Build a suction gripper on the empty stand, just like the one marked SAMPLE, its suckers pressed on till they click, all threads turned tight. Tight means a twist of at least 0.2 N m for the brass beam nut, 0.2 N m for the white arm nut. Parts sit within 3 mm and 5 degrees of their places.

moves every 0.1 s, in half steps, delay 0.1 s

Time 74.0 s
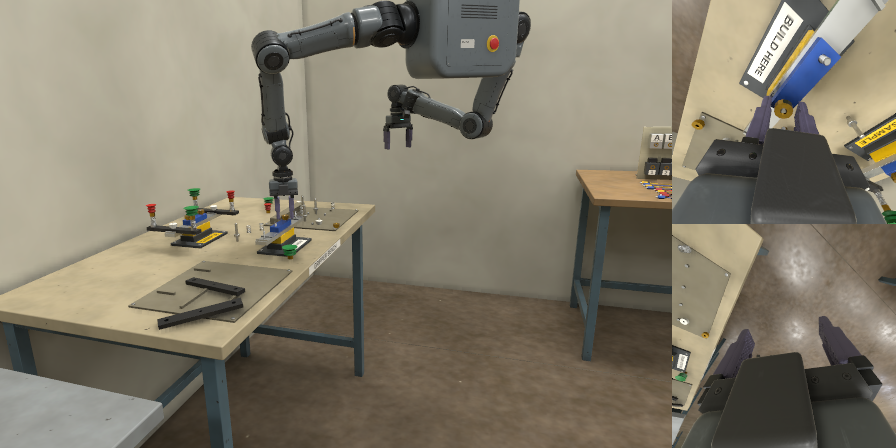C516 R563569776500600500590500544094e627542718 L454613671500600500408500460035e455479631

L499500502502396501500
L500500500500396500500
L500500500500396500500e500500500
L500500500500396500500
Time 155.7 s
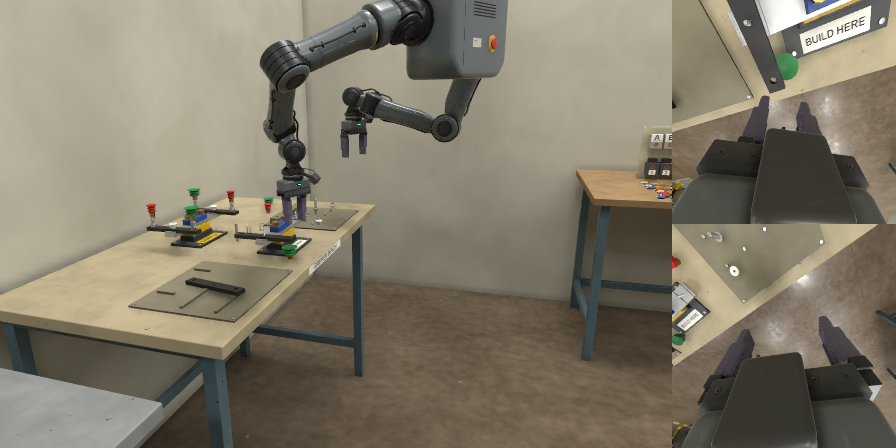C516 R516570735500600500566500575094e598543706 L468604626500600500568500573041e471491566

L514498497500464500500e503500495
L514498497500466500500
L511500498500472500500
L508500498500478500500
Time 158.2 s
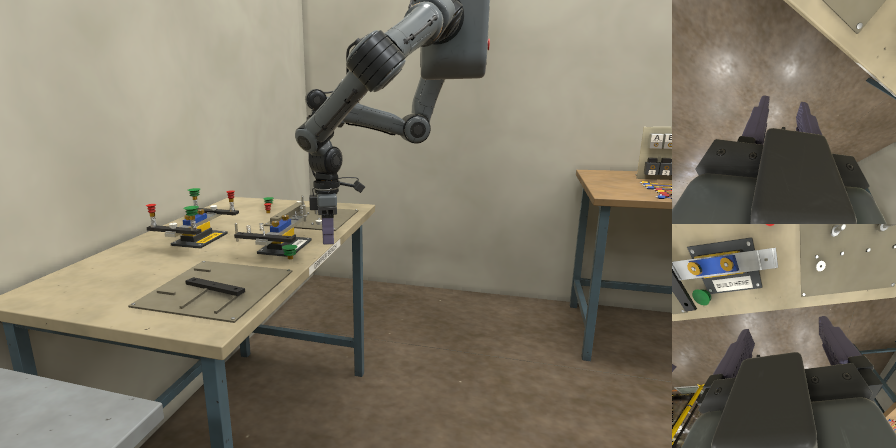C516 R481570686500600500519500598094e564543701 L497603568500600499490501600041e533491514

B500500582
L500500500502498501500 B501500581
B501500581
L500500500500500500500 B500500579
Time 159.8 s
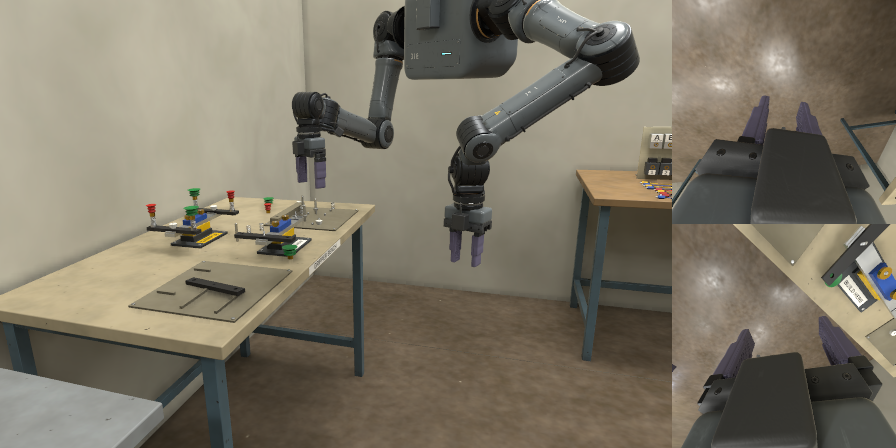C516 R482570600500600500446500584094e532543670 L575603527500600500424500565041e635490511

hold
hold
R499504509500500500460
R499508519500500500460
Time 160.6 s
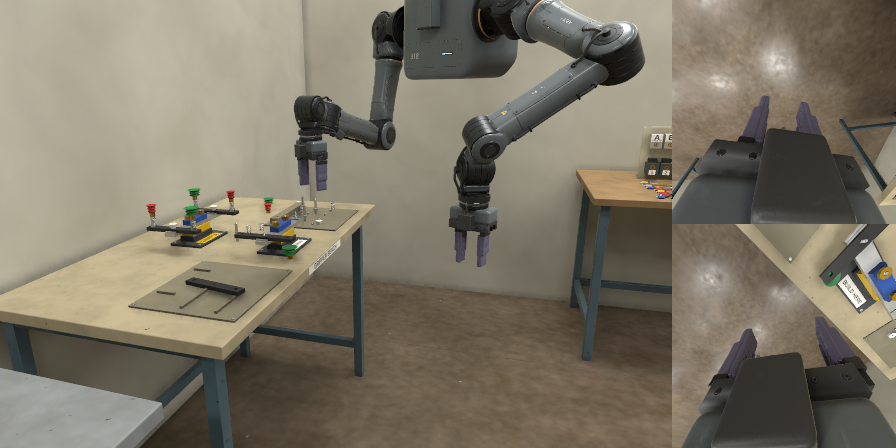C516 R482574608500600500445500584071e539545676 L576603526500600500423500564041e635490511

R498544597e558508546
R498544600e556506545
R499544598e553502547
R498544597e546500550
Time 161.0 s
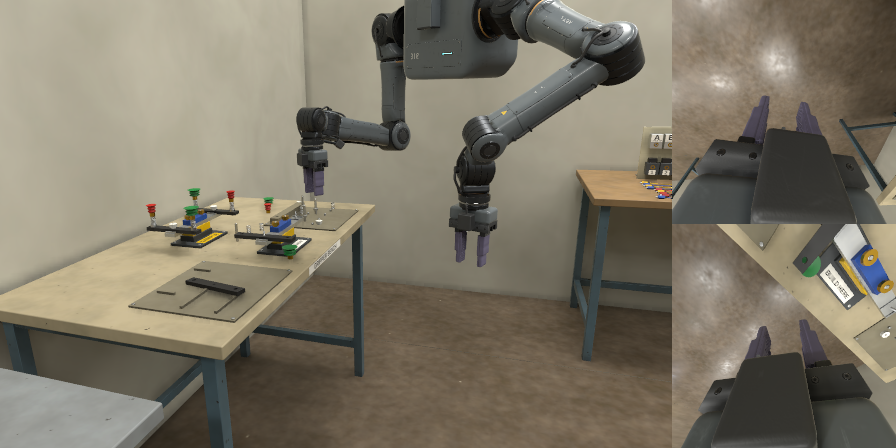C516 R482584629500600499445500584043e552546686 L576603526500600500423500564041e636490511

R496544599
R496546599
R498546597
R498544597
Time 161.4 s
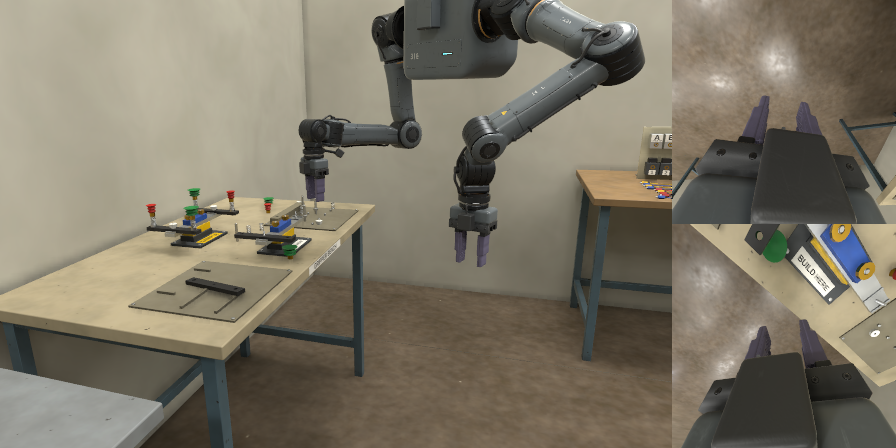C516 R482594651500600500445500584043e563545693 L576603526500600500423500564041e636490511

R498544597
R498544597
R498544597500498500500
R499544598
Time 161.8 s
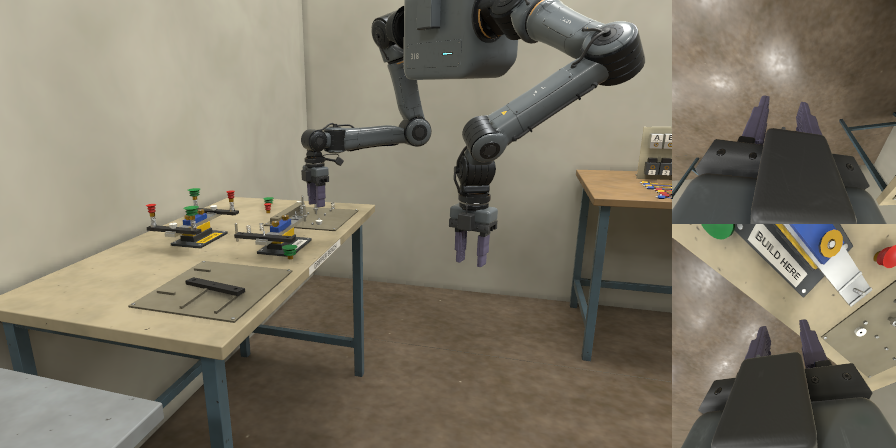C516 R481603673500600500445500584043e569544693 L576603526500600500423500564041e636490511

R498544597
R496544599
R496544599
R498544597
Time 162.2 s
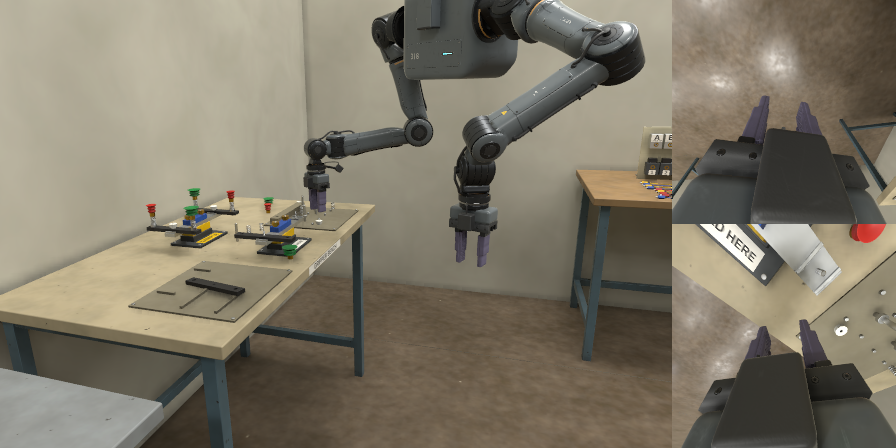C516 R481614695500600499445501583043e569544690 L576603526500600500423500564041e636490511

R498542593
R498538590e473506523
R497532577
R498526561
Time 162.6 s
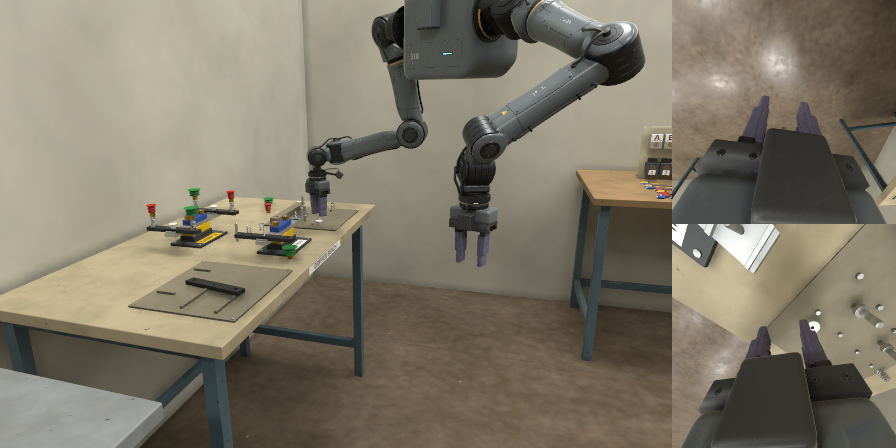C516 R481623715500600500445500583043e563545693 L576603526500600500423500564041e636490511

R499520540
R500514529
R499506516
hold
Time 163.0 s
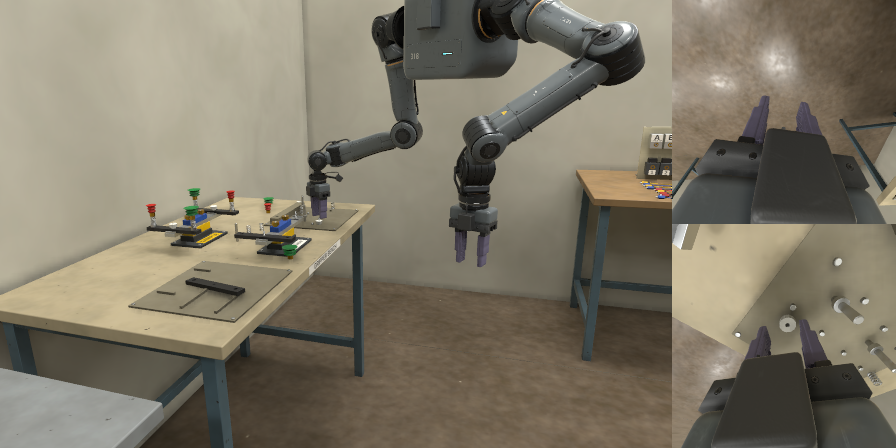C516 R481627724500600500445500583043e561546696 L576603526500600500423500564041e636490511

hold
hold
hold
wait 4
R498516499
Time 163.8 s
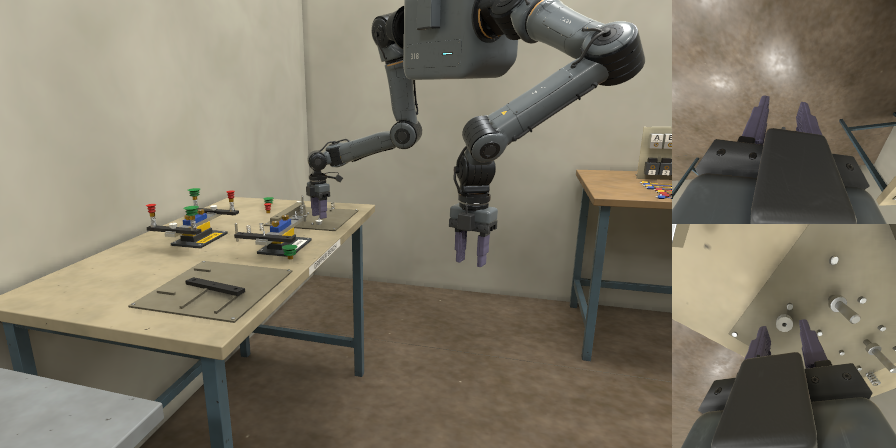C516 R481627724500600500445500583043e561546696 L576603526500600500423500564041e636490511

R496532499
R496532502
R499522502
R500512500
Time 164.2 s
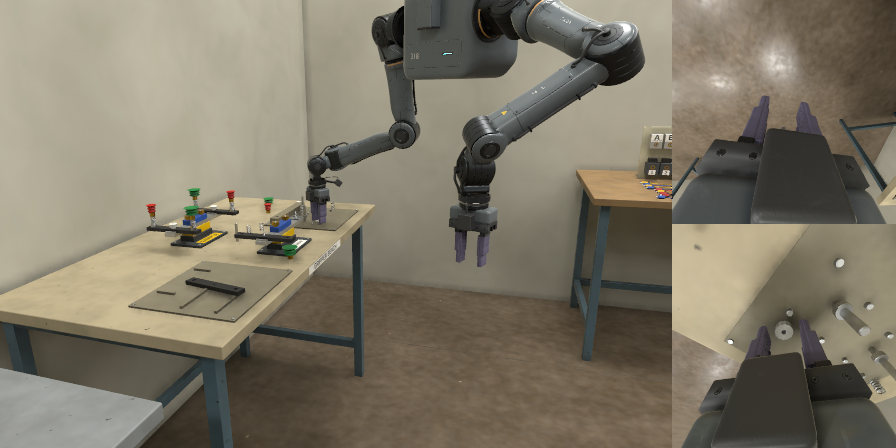C516 R480632724500600500445500583043e559545700 L576603526500600500423500564041e636490511

hold
hold
R500498500500500500468
hold
hold
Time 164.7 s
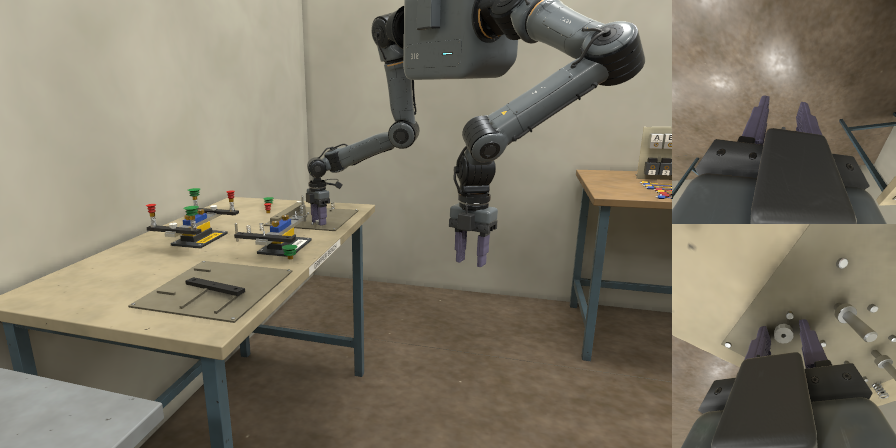C516 R480633724500600500445500583043e559545700 L576603526500600500423500564041e636490511

hold
hold
hold
hold
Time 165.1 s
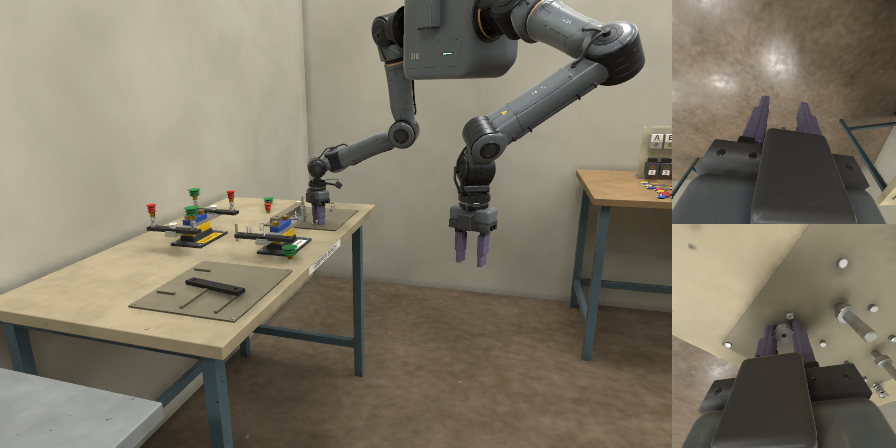C516 R480633724500600500445500583025e559545700 L576603526500600500423500564041e636490511

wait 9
R499500497
hold
R498500499
hold
hold
R499480497
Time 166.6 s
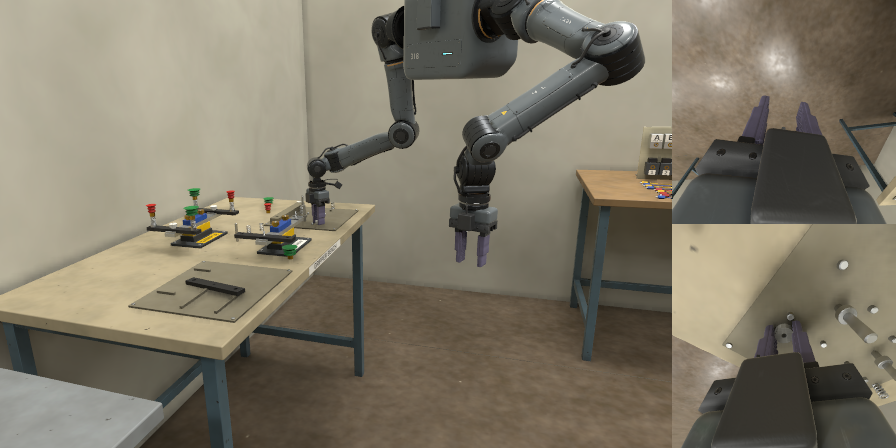C516 R480633723500600500445500583025e559545700 L576603526500600500423500564041e636490511

R498458492500498500500
R487448469501488498500
R476446446501478498500
R470446429500472500500
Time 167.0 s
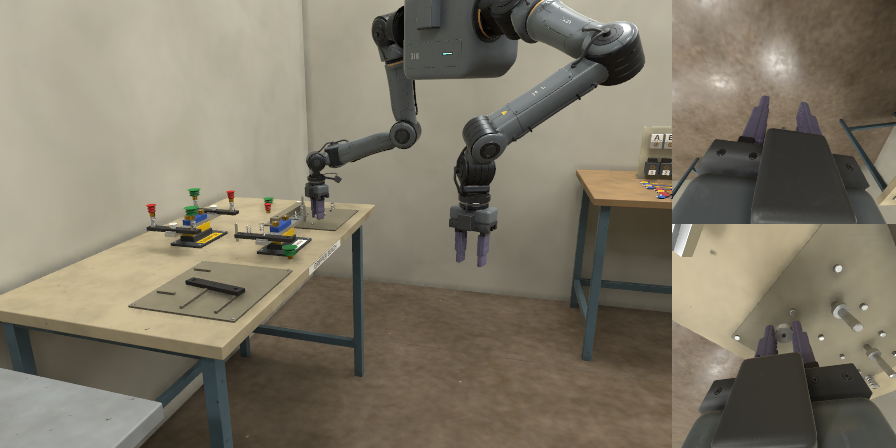C516 R478624719500600500440500580025e560546695 L576603527500600500423500564041e636491511

R467448423498470499500
R467450420498468499500
R465450419500468500500
R467450420500468500500
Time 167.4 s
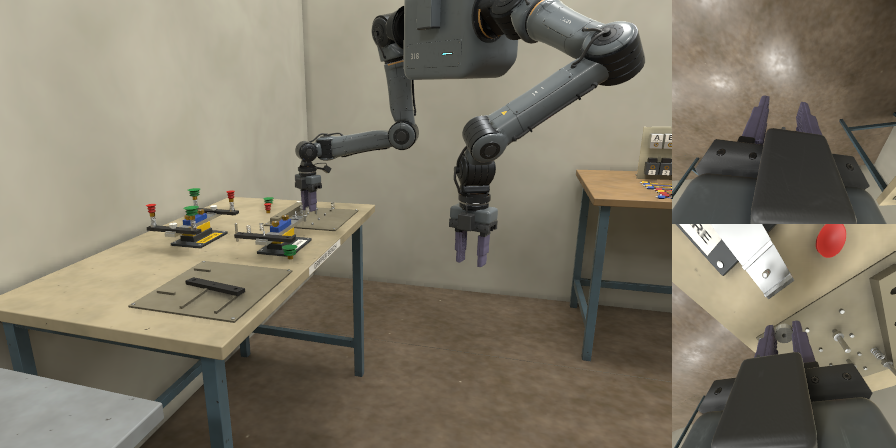C516 R471612702500600500423500564025e556546690 L576603526500600500423500564041e635491511

R467450420498468499500
R465454416498468499500
R464462413500468500500
R462476412500466500500
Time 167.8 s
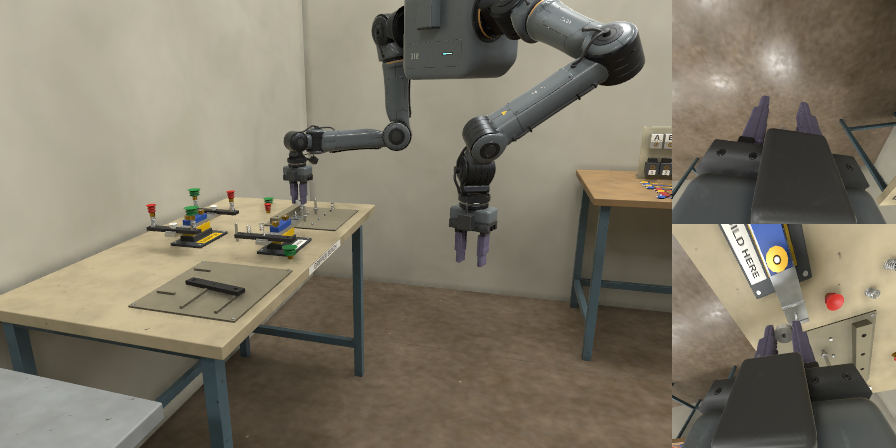C516 R463602683500600500410500543025e549547685 L576603526500600500423500564041e636491511

R462490410500466500500
R461502407500468500500
R463512408497468501500
R463518408497468501500
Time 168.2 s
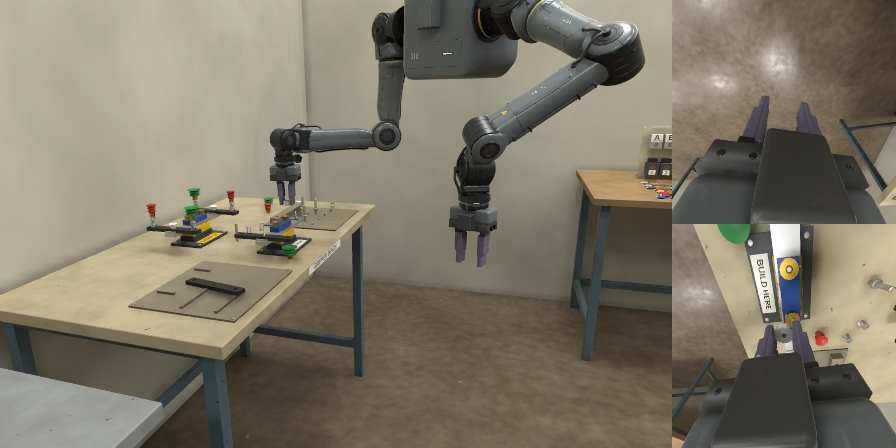C516 R454601664500600501402500518025e537546684 L576603526500600500423500564041e636490511

R462520410500470500500
R462520412499470502500
R465518419497472501500
R474516432498476499500
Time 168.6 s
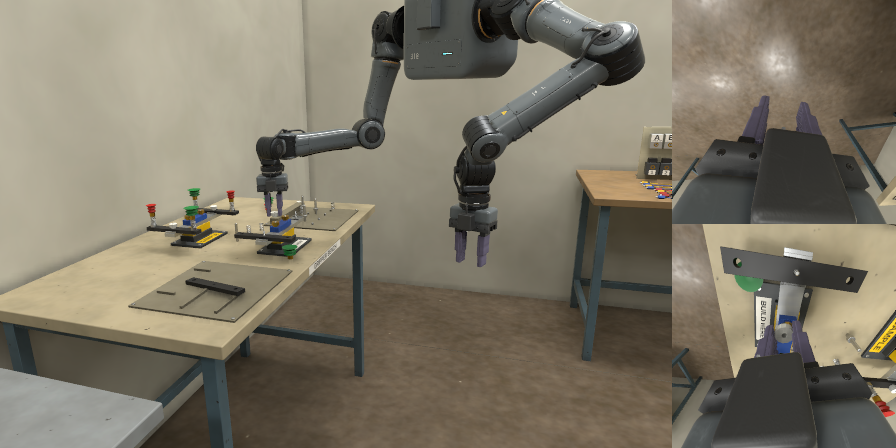C516 R446605644500600500400500495025e521542682 L576603526500600500423500564041e636490511

R477512444499482502500
R485508461499486502500
R490506476498492499500
R494502487498496499500
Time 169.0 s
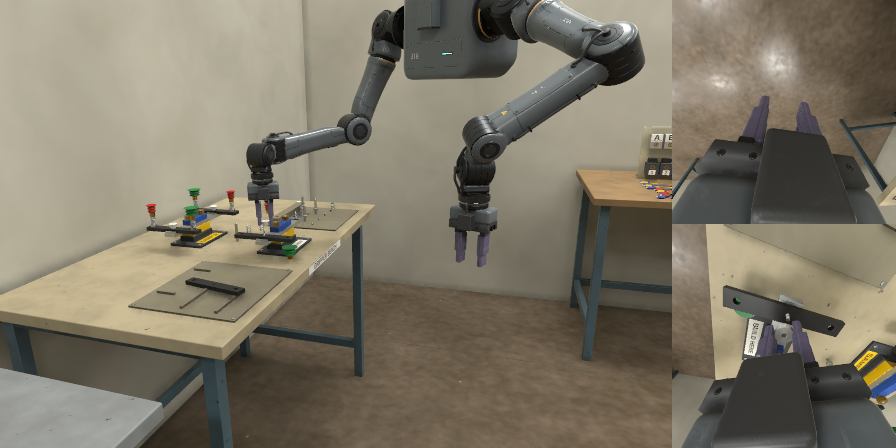C516 R441607633500600500402500482025e513539679 L576603526500600500423500564041e636490511

hold
hold
hold
hold
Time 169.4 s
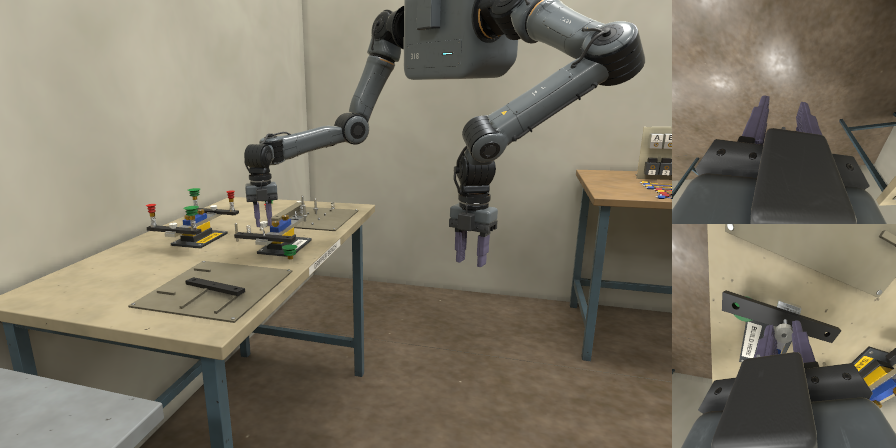C516 R441608632500600500402500481025e513539679 L576603526500600500423500564041e636490511

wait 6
R502500501
hold
hold
hold
R500502500
R499506502
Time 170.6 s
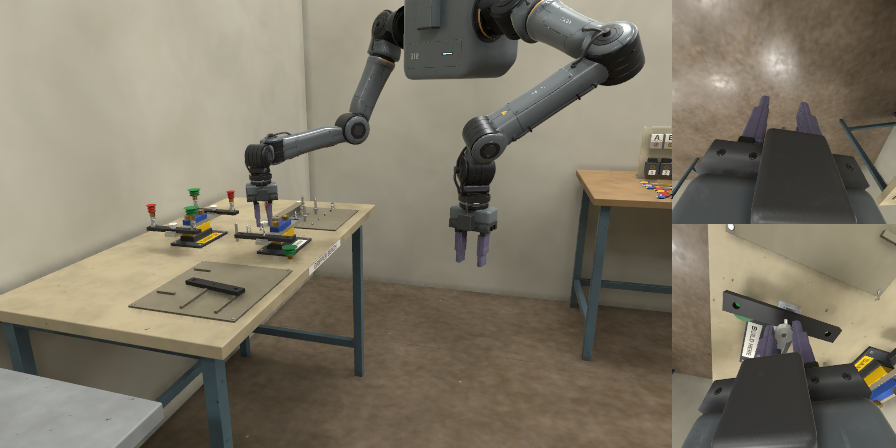C516 R441608632501600500402500481025e513539679 L576603526500600500423500564041e636490511

R496510502499500502500
R496510502
R499512502
R499512502
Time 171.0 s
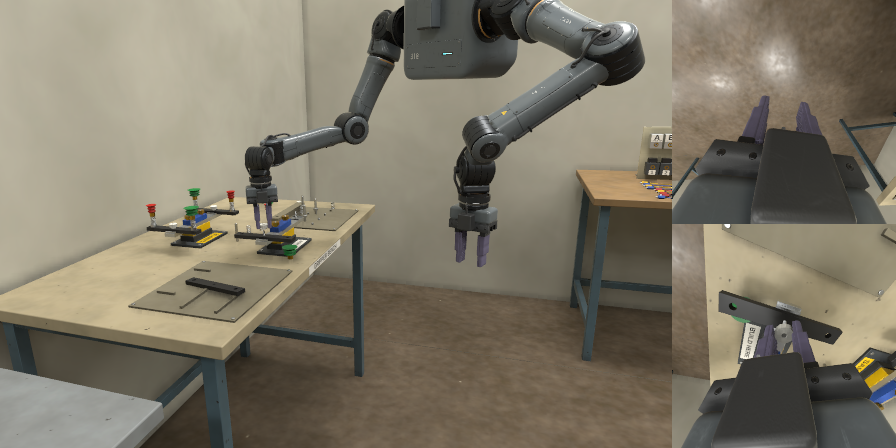C516 R441610633500600499402500481025e512539680 L576603526500600500423500564041e636490511

R500510500
R500510500
R500512500
R500512500
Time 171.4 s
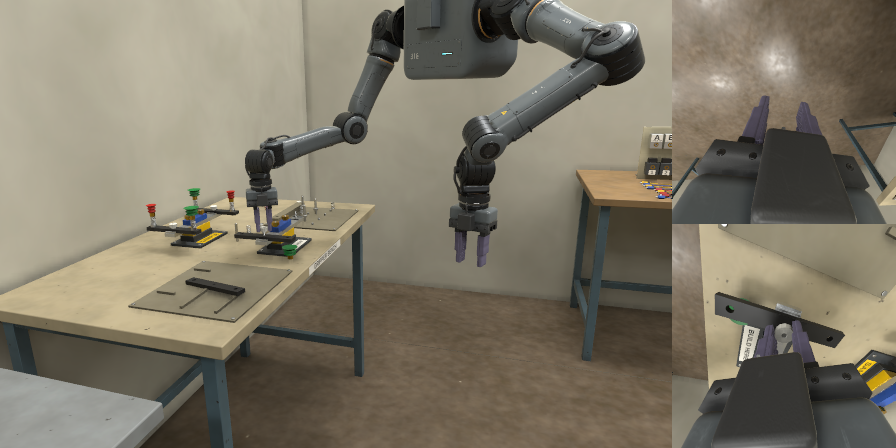C516 R441613633500600499402500481025e511538681 L576603526500600500423500564041e636490511

R500510500
R500510500
R502506501
R500500500
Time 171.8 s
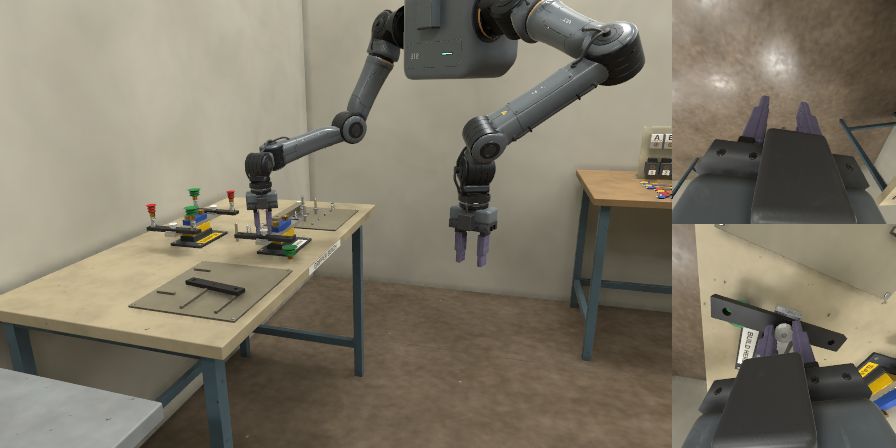C516 R440614633500600499402500481025e511538681 L576603526500600500423500564041e636490511

hold
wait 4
R503500499500516500500
R503500499500536500500
R503502499500566500500
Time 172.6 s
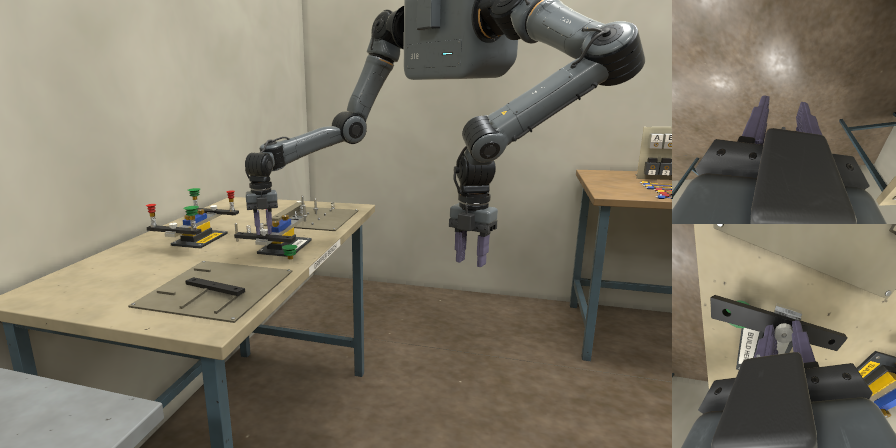C516 R440614633500600499401500489025e512539681 L576603526500600500423500564041e635491511

R503502499500594500500
R503500499500606500500
R501500498498608499500
R501500498499608497500
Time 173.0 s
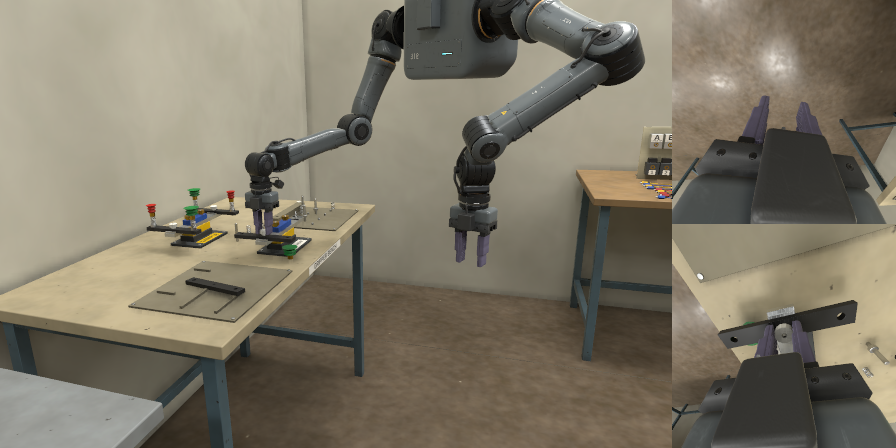C516 R441614633499600500417500555025e517540678 L576603526500600500423500564041e635491511

R501500498499608497500
R501500498498610499500
R501500498498610499500
R501500498498608499500
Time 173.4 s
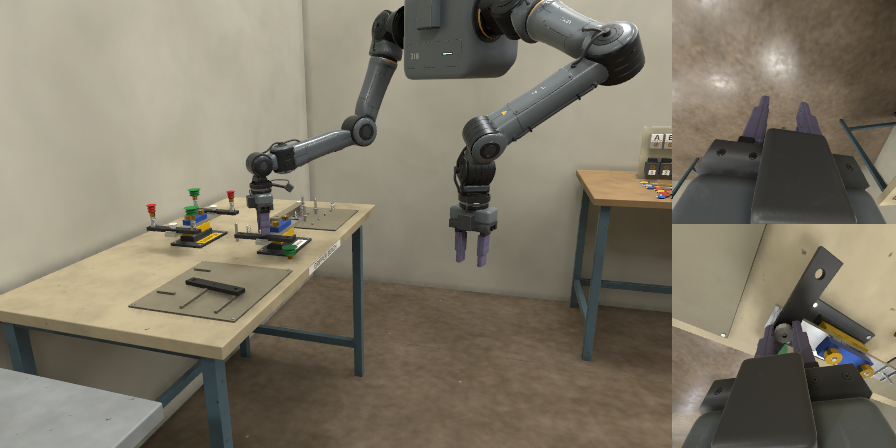C516 R441614633499600500484500599025e519540674 L576603526500600500423500564041e636491511

R501500498498608499500
R501500498498608499500
R500500500498608499500
R502500501498610499500
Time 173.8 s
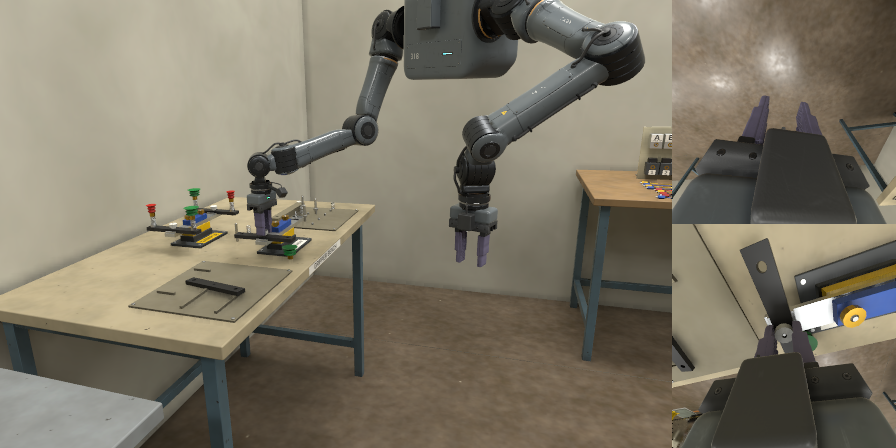C516 R441614633499600500561500579025e519539667 L576603526500600500423500564041e636491511

R502500501498610499500
R503500499498608499500
R503500499498602499500
R503500499498580499500
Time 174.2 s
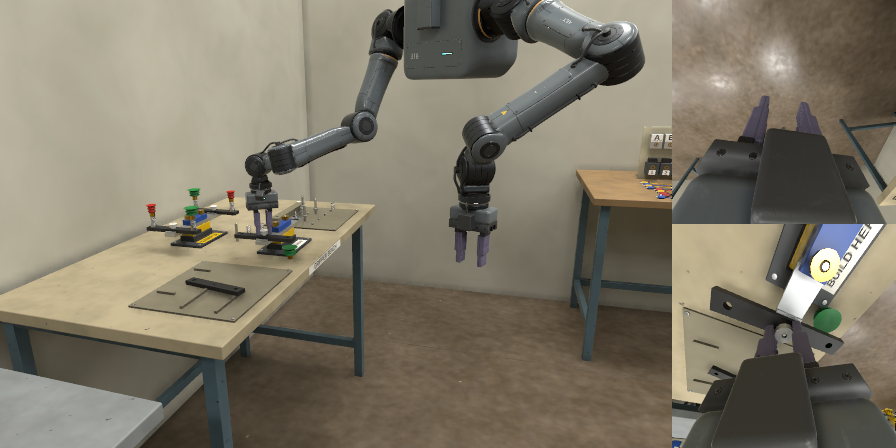C516 R440614633500600500600500510025e518535658 L576603526500600500423500564041e635491511

R503500499500554500510
R503500499500528500500
hold
hold
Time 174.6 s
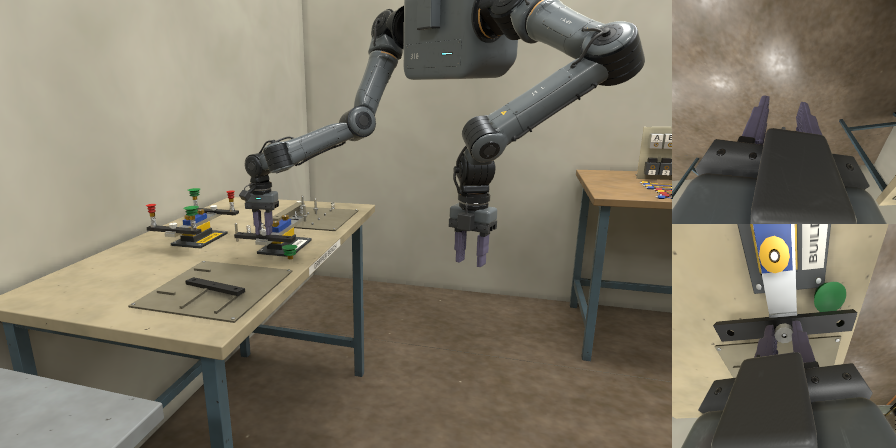C516 R440614633499600500597500475025e517533655 L576603526500600500423500564041e635491511

hold
hold
R500500500500496500500
R500500500500484500500
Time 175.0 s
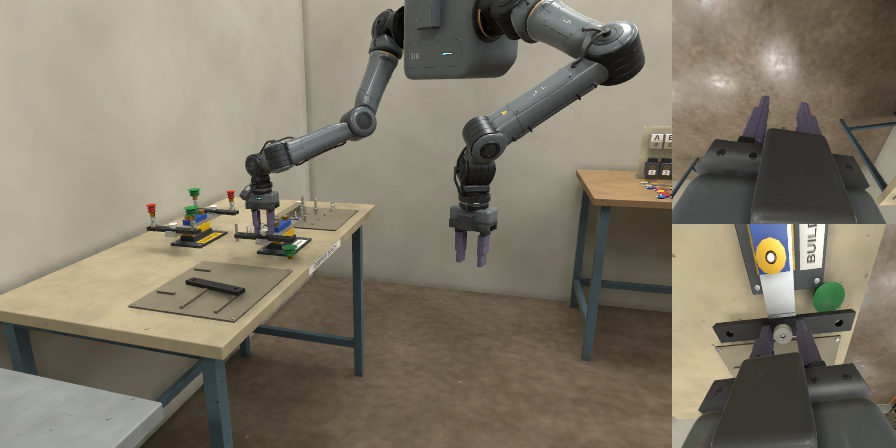C516 R441614633500600499597500475035e517533656 L576603526500600500423500564041e636490511

R500500500500466500500
R499500502500436500500
R499500502500410500500
R499500502500400500500
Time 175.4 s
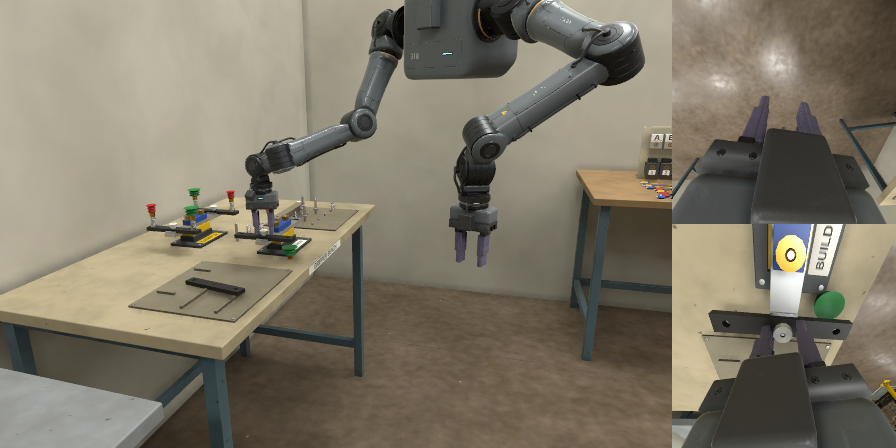C516 R441614633500600500599500512035e518536660 L576603526500600500423500564041e636490511

R500500500499398502500
R500500500499398502500
R502500501498398499500
R499500502498398499500
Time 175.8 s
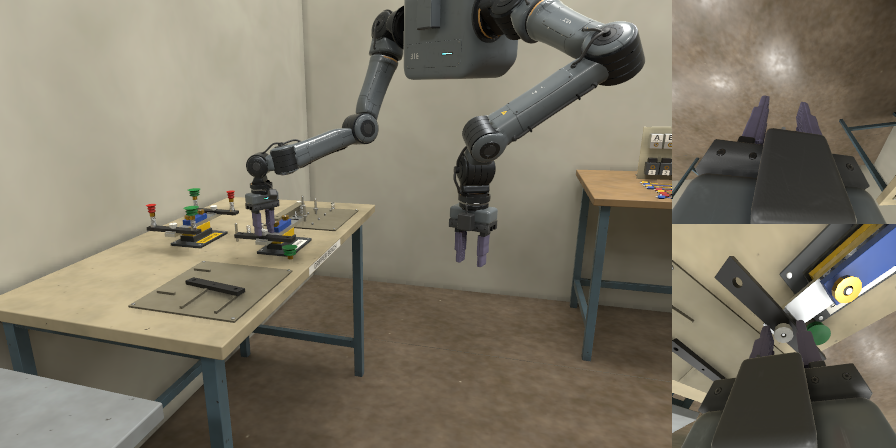C516 R441614633500600500553500585035e520539668 L576603526500600500423500564041e636490511

R500500500499398502500
R500500500499398502500
R500500500500398500500
R497500501500398500500
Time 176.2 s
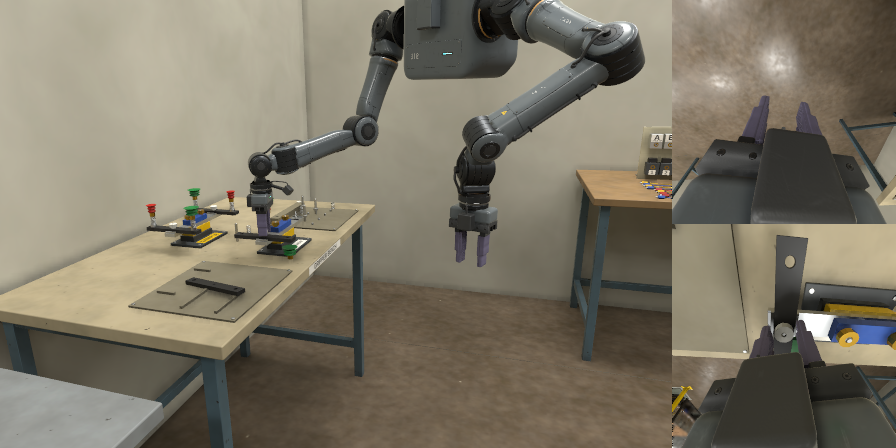C516 R441614633500600500478500597035e519540674 L576603526500600500423500564041e636490511

R500500500500398500500
R500500500498400499500
R500500500498398499500
R498500499499398502500
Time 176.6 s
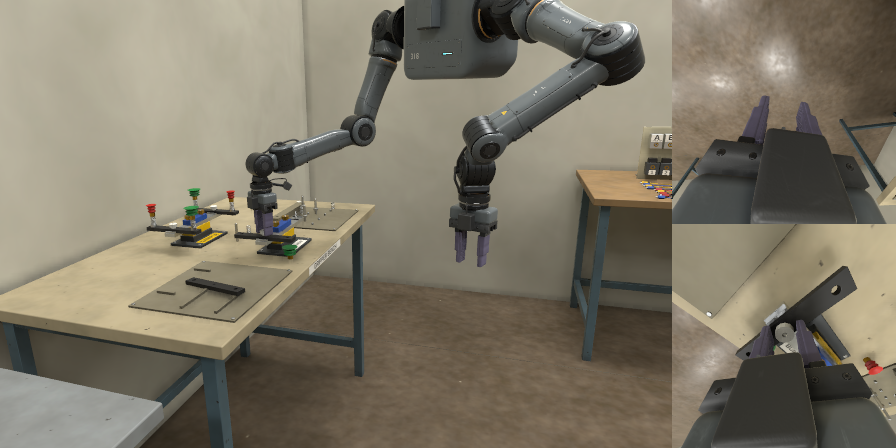C516 R441614633500600500421500561035e517540678 L576603526500600500423500564041e636490511

R500500500499398502500
R500500500500398500500
R498500499500398500500
R500500500500398500500
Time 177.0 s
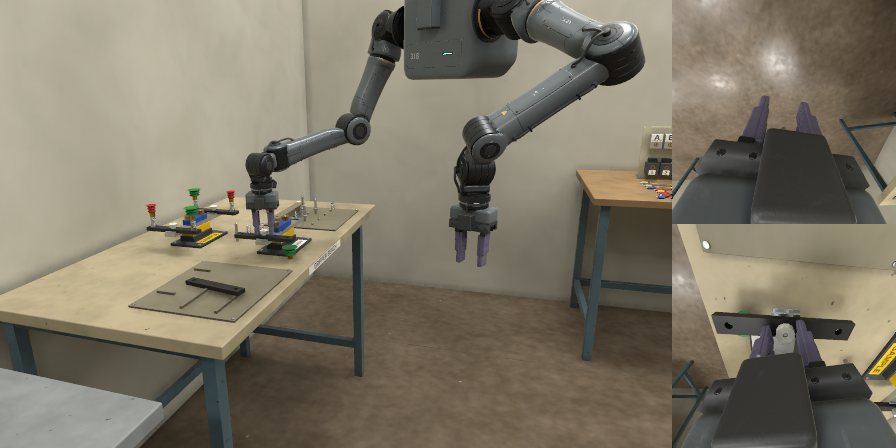C516 R441614633499600500401499487035e511538681 L576603526500600500423500564041e636490511

R500498500500398500500
R499500502500398500500
R497500501500400500500
R500500500501400498500
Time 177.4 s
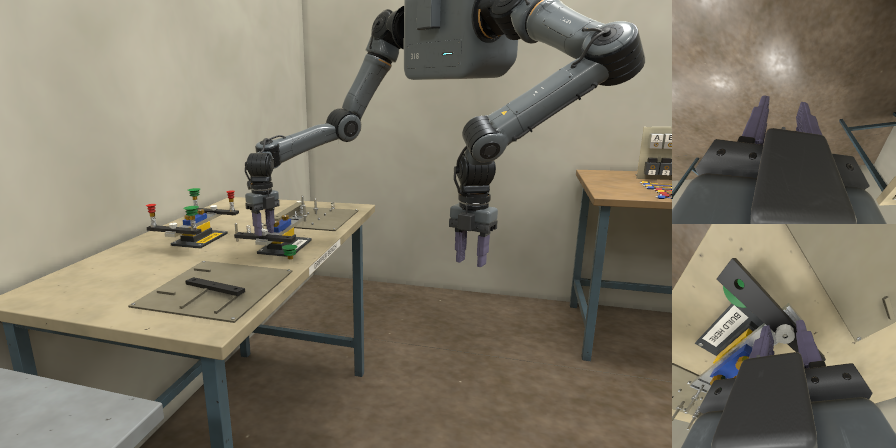C516 R441614633499600500439499420035e503534685 L576603526500600500423500564041e636490511

R500498500501398498500
R500498500498398499500
R500500500498402499500
R500500500500424500500
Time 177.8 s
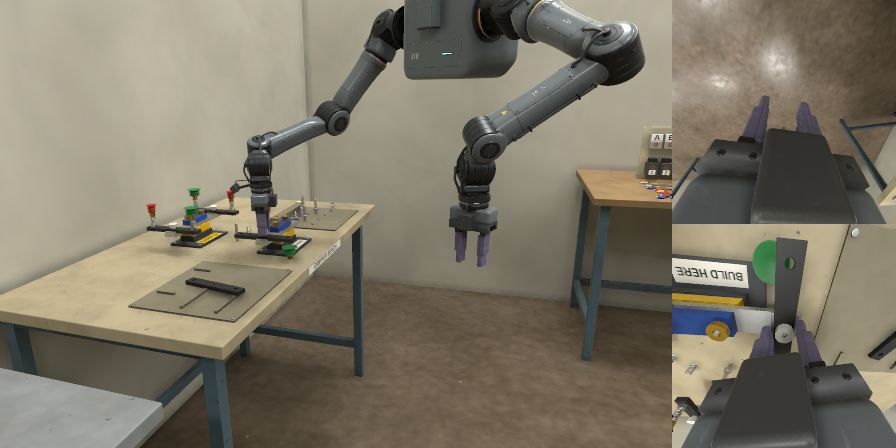C516 R441614633500600499513499401035e494528687 L576603526500600500423500564041e636490511

R498500499500450500500
R500500500500476500500
hold
R500500500500500500500
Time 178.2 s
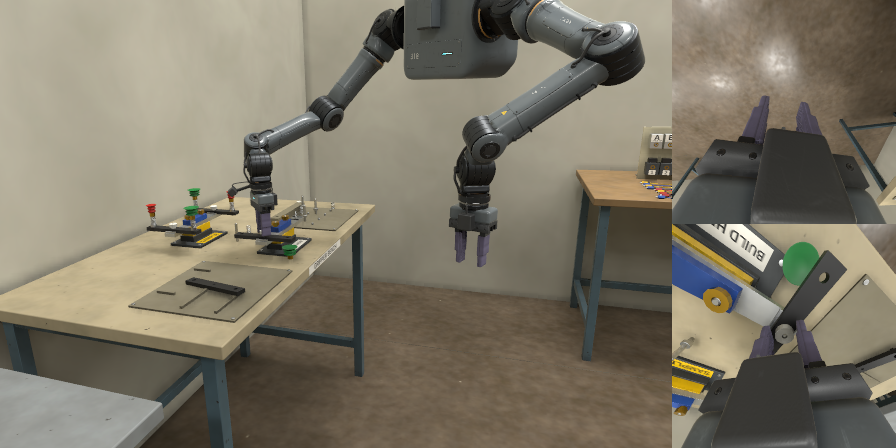C516 R441614633500600499544500410035e492526687 L576603526500600500423500564041e636490511

hold
R500500500500500500475
hold
hold
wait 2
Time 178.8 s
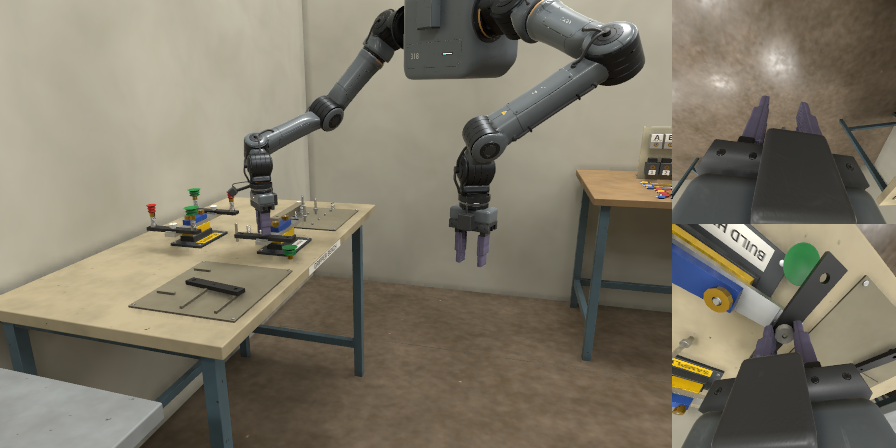C516 R441614633500600499544500410024e492526687 L576603526500600500423500564041e636490511

hold
R500500500500504500500
R500500500500516500500
R500502500500534500500
R500502500500564500500e522518496
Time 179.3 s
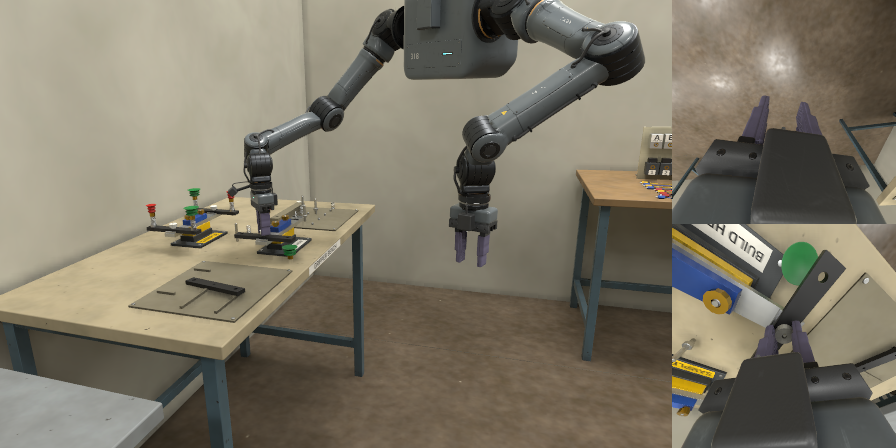C516 R441614633500600500536500407024e493527687 L576603526500600500423500564041e636490511

R500502500498590499500
R500502500498600499500
R500502500500604500500
R500502500500604500500e542526487
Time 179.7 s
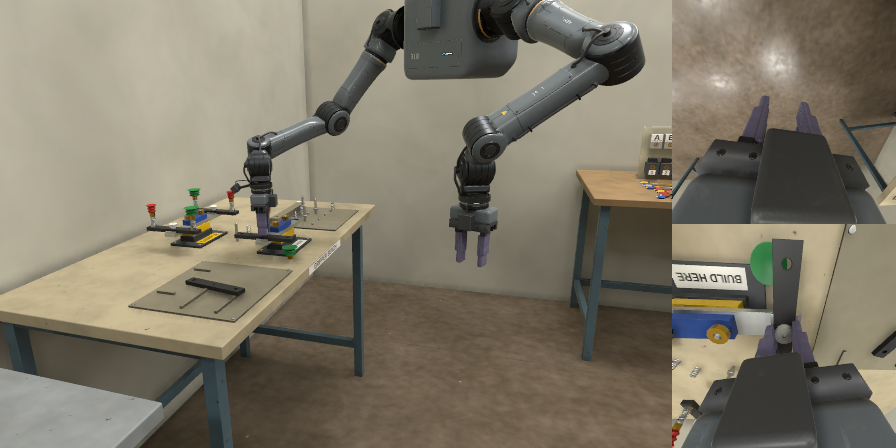C516 R441614633500600500471499404024e499532685 L576603526500600500423500564041e636491511

R500502500498604499500
R500502500498604499500
R502502501498604499500
R502502501498604499500
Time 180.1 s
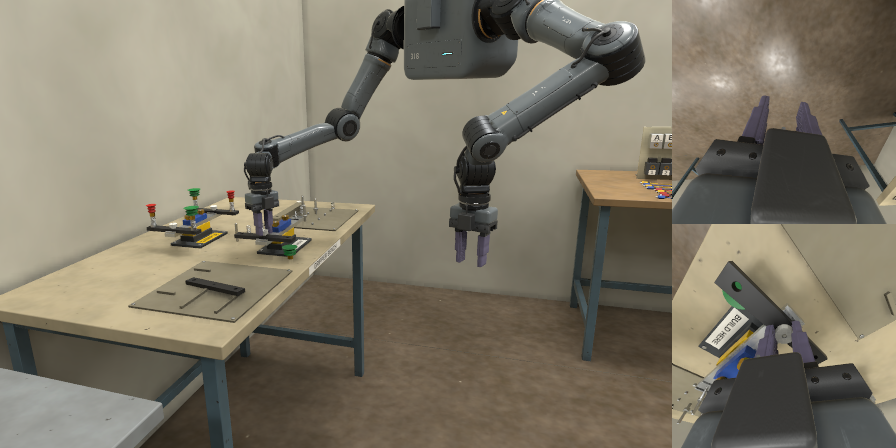C516 R441614632499600499412499453024e508537682 L576603526500600500423500564041e636491511

R502502501498604499500
R502502501498604499500
R502502501499604497500
R502502501499604497500
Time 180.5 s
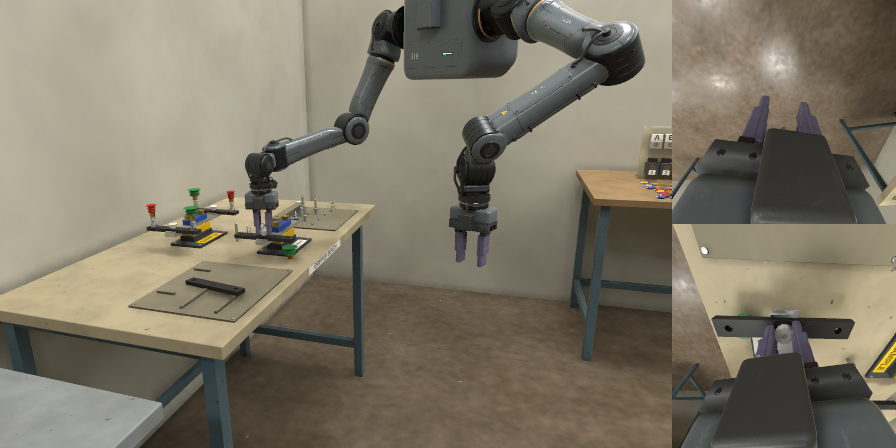C516 R440614632499600499405499530024e515540679 L576603526500600500423500564041e635491511

R502502501498604499500
R503500502498604499500
R504500501499604497500
R504500501499602497500
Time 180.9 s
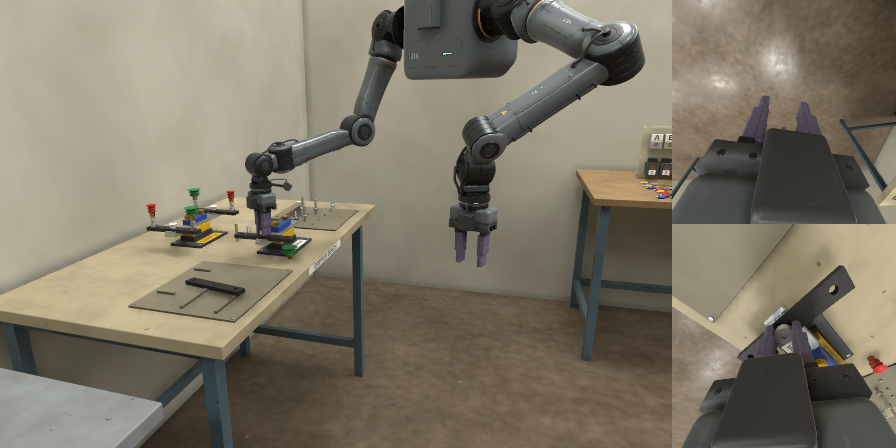C516 R440614633499600500454500589024e518541676 L576603526500600500423500564041e636491511

R504500501498602499500
R504500501498604499500
R503500499498604499500
R503500499497604498500
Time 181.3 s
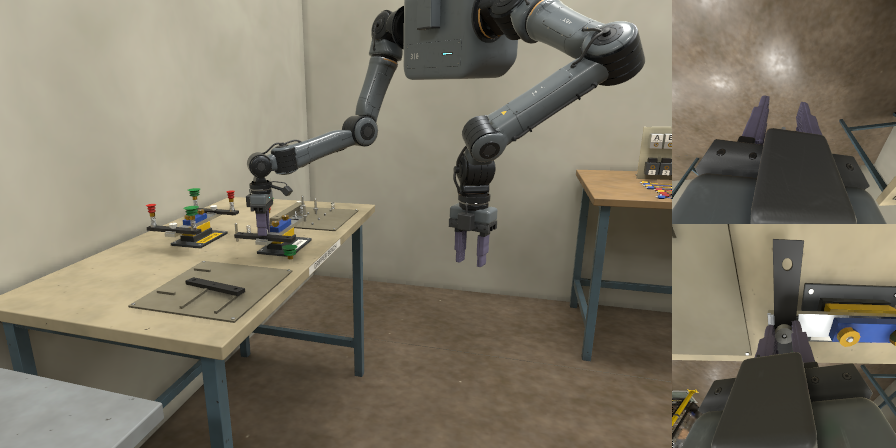C516 R440614633499600500531500595024e520540671 L576603526500600500423500564041e636491511

R504500498497604498500
R504500498498604499500
R504500498498602499500
R504500498498602499500
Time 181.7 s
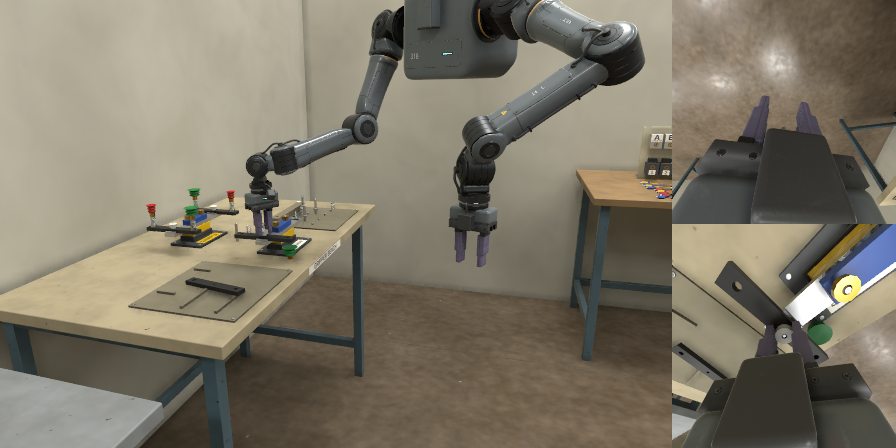C516 R440614633499600500589501546024e519537663 L576603526500600500423500564041e635491511

R504500498498600499500
R504500498498578499500
R504500498498552499511
R504500498498526499500
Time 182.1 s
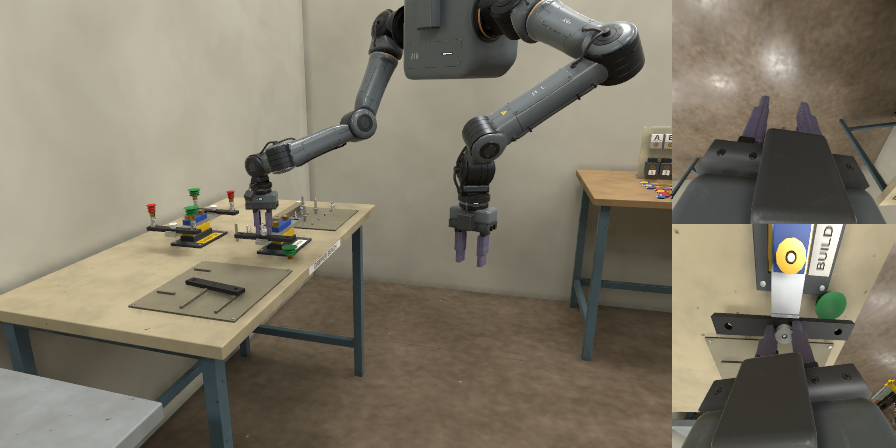C516 R440615633499600500599501483024e517534656 L576603526500600500423500564041e636491511

R502500497498508499500
hold
hold
hold
